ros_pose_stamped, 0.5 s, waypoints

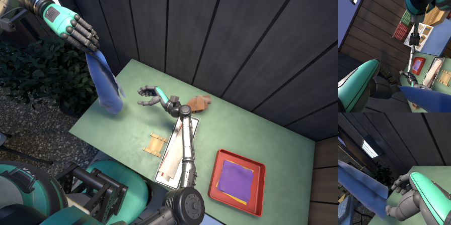R 521 -52 954, -46 85 -26, 88 48 0, 41, tips 15 19 124, 21 75 125, 4 75 125, -12 76 122, -27 78 109. L 480 73 1194, 21 -53 -82, 39 82 -43, 0, tips 13 -41 124, 21 -48 125, 4 -48 126, -13 -47 122, -28 -49 109. Base. Camera 238 -305 1560, 41 15 -90, 45 -89 5
right_pose: {position: {x: 0.5208, y: -0.0523, z: 0.9539}, orientation: {x: -0.404, y: -0.683, z: -0.311, w: 0.523}}
right_gripper: {position: 0.0410}
right_thumb: {thumb_x: 0.0153, thumb_y: 0.0190, thumb_z: 0.1242}
right_index: {index_x: 0.0211, index_y: 0.0752, index_z: 0.1255}
right_middle: {middle_x: 0.0041, middle_y: 0.0749, middle_z: 0.1251}
right_ring: {ring_x: -0.0124, ring_y: 0.0757, ring_z: 0.1216}
right_little: {little_x: -0.0273, little_y: 0.0783, little_z: 0.1087}
left_pose: {position: {x: 0.4797, y: 0.0731, z: 1.1936}, orientation: {x: 0.163, y: 0.941, z: -0.253, w: 0.155}}
left_gripper: {position: 0.0000}
left_thumb: {thumb_x: 0.0125, thumb_y: -0.0407, thumb_z: 0.1244}
left_index: {index_x: 0.0207, index_y: -0.0477, index_z: 0.1248}
left_middle: {middle_x: 0.0035, middle_y: -0.0485, middle_z: 0.1262}
left_ring: {ring_x: -0.0128, ring_y: -0.0473, ring_z: 0.1218}
left_little: {little_x: -0.0278, little_y: -0.0488, little_z: 0.1093}
base: {forward: 0.0000, left: 0.0000, turn_left: 0.000}

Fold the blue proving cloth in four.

right_pose: {position: {x: 0.5208, y: -0.0522, z: 0.9540}, orientation: {x: -0.404, y: -0.683, z: -0.311, w: 0.523}}
right_gripper: {position: 0.0407}
right_thumb: {thumb_x: 0.0154, thumb_y: 0.0189, thumb_z: 0.1242}
right_index: {index_x: 0.0211, index_y: 0.0745, index_z: 0.1255}
right_middle: {middle_x: 0.0039, middle_y: 0.0758, middle_z: 0.1251}
right_ring: {ring_x: -0.0124, ring_y: 0.0755, ring_z: 0.1216}
right_little: {little_x: -0.0273, little_y: 0.0786, little_z: 0.1088}
left_pose: {position: {x: 0.4797, y: 0.0734, z: 1.1935}, orientation: {x: 0.163, y: 0.941, z: -0.252, w: 0.156}}
left_thumb: {thumb_x: 0.0176, thumb_y: -0.0631, thumb_z: 0.1151}
left_index: {index_x: 0.0201, index_y: -0.0377, index_z: 0.1208}
left_middle: {middle_x: 0.0047, middle_y: -0.0408, middle_z: 0.1225}
left_ring: {ring_x: -0.0128, ring_y: -0.0480, ring_z: 0.1218}
left_little: {little_x: -0.0278, little_y: -0.0490, little_z: 0.1093}
base: {forward: 0.0001, left: -0.0001, turn_left: 0.000}
